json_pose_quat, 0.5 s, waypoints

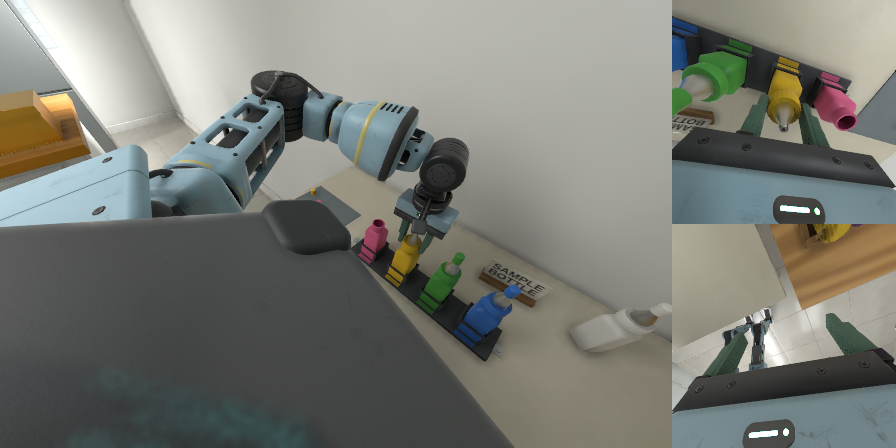R 352 -363 251, 0 -1 -100, 0 -100 1, 110. L 461 257 147, 0 1 -100, -28 96 1, 43. Base. Head 58 47. Camera 132 68 560, 36 59 -73, 85 -52 0
{"right": {"position": [0.352, -0.363, 0.251], "rotation": [0.003, 1.000, 0.000, 0.002], "gripper": 0.110}, "left": {"position": [0.461, 0.257, 0.147], "rotation": [0.000, 0.143, -0.990, -0.006], "gripper": 0.043}, "base": [0.000, 0.000, 0.000], "head": [1.020, 0.812]}

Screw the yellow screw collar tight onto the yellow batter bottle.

{"left": {"position": [0.460, 0.257, 0.144], "rotation": [0.006, -0.366, -0.931, -0.005], "gripper": 0.033}}
